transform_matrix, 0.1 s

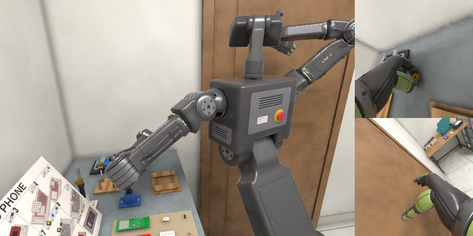R 215 -383 586, 82 -55 -14, -57 -80 -20, 96, tips 15 -12 123, 21 106 124, 4 106 125, -13 107 122, -28 104 102. L 374 340 16, -1 1 -100, -98 -19 1, 20, tips 15 -29 125, 24 -64 126, 6 -64 125, -10 -40 66, -21 -39 59. Base. Camera -529 609 578, 84 -45 -32, -48 -88 -2
right matrix: 0.002 -0.571 0.821 0.215 -0.249 -0.795 -0.552 -0.383 0.968 -0.204 -0.144 0.586; gripper: 0.096; thumb: 0.015 -0.012 0.123; index: 0.021 0.106 0.124; middle: 0.004 0.106 0.125; ring: -0.013 0.107 0.122; little: -0.028 0.104 0.102
left matrix: 0.193 -0.981 -0.008 0.374 -0.981 -0.193 0.014 0.340 -0.015 0.005 -1.000 0.016; gripper: 0.020; thumb: 0.015 -0.029 0.125; index: 0.024 -0.064 0.126; middle: 0.006 -0.064 0.125; ring: -0.010 -0.040 0.066; little: -0.021 -0.039 0.059
base: 0.000 0.000 0.000

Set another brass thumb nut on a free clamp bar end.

left gripper: 0.005; thumb: 0.016 -0.039 0.122; index: 0.023 -0.060 0.124; middle: 0.006 -0.062 0.124; ring: -0.010 -0.040 0.063; little: -0.021 -0.039 0.057
